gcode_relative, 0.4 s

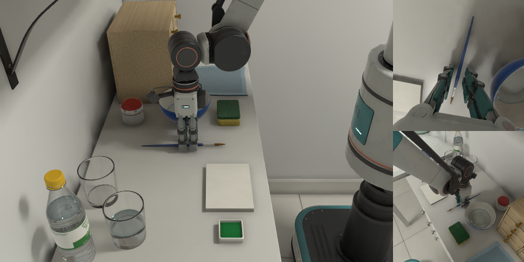R 630 127 24, 0 0 -100, 0 -100 0, 28. Camera 567 948 647, 4 -81 -59, -100 -3 -3

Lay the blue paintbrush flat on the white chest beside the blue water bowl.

G91 G1 X0.3 Y0.6 Z57.6 A0.0 B0.0 C0.0 S43.3
